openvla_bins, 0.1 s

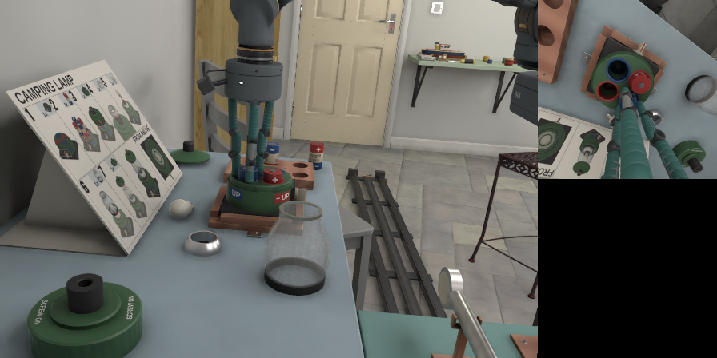R -38 -17 955, -7 94 34, 92 19 -35, 34. Camera 406, 7 -94 -34

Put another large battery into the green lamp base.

128 128 128 128 128 128 97
